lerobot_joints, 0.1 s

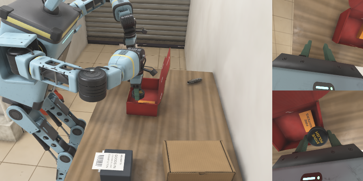R joints 112 28 -94 100 83 -85 75, 505 -105 119, 7 -1 -100, -6 -100 1, 63. L joints 142 47 -122 122 89 -67 68, 460 218 163, 19 -1 -98, -5 -100 0, 41. Torso joints 429. Base. Camera 560 -1042 799, -6 82 -58, 100 7 1
{"right_j1.pos": 112.3, "right_j2.pos": 28.4, "right_j3.pos": -93.7, "right_j4.pos": 99.7, "right_j5.pos": 83.4, "right_j6.pos": -84.9, "right_j7.pos": 75.3, "right_grip.pos": 57, "left_j1.pos": 141.8, "left_j2.pos": 47.3, "left_j3.pos": -122.3, "left_j4.pos": 121.7, "left_j5.pos": 89.5, "left_j6.pos": -66.6, "left_j7.pos": 68.3, "left_grip.pos": 37, "t1.pos": 428.9, "forward.pos": 0.0, "left.pos": 0.0, "turn_left.pos": 0.0}

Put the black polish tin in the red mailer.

{"right_j1.pos": 111.8, "right_j2.pos": 20.5, "right_j3.pos": -93.4, "right_j4.pos": 94.8, "right_j5.pos": 83.1, "right_j6.pos": -85.1, "right_j7.pos": 78.3, "right_grip.pos": 53, "left_j1.pos": 141.9, "left_j2.pos": 47.4, "left_j3.pos": -122.3, "left_j4.pos": 121.8, "left_j5.pos": 89.5, "left_j6.pos": -66.7, "left_j7.pos": 68.3, "left_grip.pos": 37, "t1.pos": 428.7, "forward.pos": -0.2, "left.pos": 0.0, "turn_left.pos": 0.0}
